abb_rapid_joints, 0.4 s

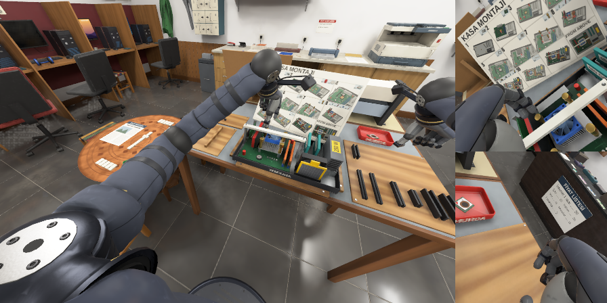R joints 98 24 -95 42 -119 84 -106, 747 -343 921, 0 1 -100, 56 -83 -1, 25, tips 17 19 106, 16 75 108, 6 44 74, -10 40 66, -21 39 60. L joints 75 21 -44 90 41 -102 41, 631 109 971, 1 -1 -100, -100 5 -1, 60, tips 15 -9 124, 24 -84 125, 6 -84 126, -10 -40 66, -21 -39 59. Torso joints 545. Base. Camera 125 36 1262, 66 32 -68, 44 -90 0
T_ROB_R: MoveAbsJ [98.4,24.2,-94.8,42.2,-119.1,84.1,-105.9], vmax, fine, tool0;
T_ROB_R: g_MoveTo 24.9;
T_ROB_R: Set_thumb [16.7,19.1,106.4];
T_ROB_R: Set_index [16.3,74.6,107.8];
T_ROB_R: Set_middle [6.2,43.6,74.3];
T_ROB_R: Set_ring [-10.1,40.3,65.9];
T_ROB_R: Set_little [-21.4,38.8,59.6];
T_ROB_L: MoveAbsJ [74.7,20.5,-44.5,90.2,41.3,-102.4,40.9], vmax, fine, tool0;
T_ROB_L: g_MoveTo 60.3;
T_ROB_L: Set_thumb [14.9,-9.0,124.1];
T_ROB_L: Set_index [23.8,-84.1,125.4];
T_ROB_L: Set_middle [5.9,-84.5,125.6];
T_ROB_L: Set_ring [-9.9,-40.4,65.9];
T_ROB_L: Set_little [-21.0,-39.1,59.3];
Set_torso [545.2];
Set_base [0.0,0.0,0.0];

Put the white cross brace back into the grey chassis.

T_ROB_R: MoveAbsJ [98.6,24.1,-94.7,41.9,-119.0,84.2,-106.2], vmax, fine, tool0;
T_ROB_R: g_MoveTo 25.4;
T_ROB_R: Set_thumb [16.8,19.0,106.4];
T_ROB_R: Set_index [16.2,75.1,107.8];
T_ROB_R: Set_middle [6.2,43.6,73.9];
T_ROB_R: Set_ring [-10.2,40.6,65.3];
T_ROB_R: Set_little [-21.1,38.8,59.7];
T_ROB_L: MoveAbsJ [80.6,30.4,-46.9,100.9,53.7,-106.9,47.2], vmax, fine, tool0;
T_ROB_L: g_MoveTo 60.1;
T_ROB_L: Set_index [23.7,-83.9,125.1];
T_ROB_L: Set_middle [5.2,-84.6,125.5];
T_ROB_L: Set_ring [-10.0,-40.4,65.2];
T_ROB_L: Set_little [-21.5,-39.2,58.8];
Set_torso [542.2];
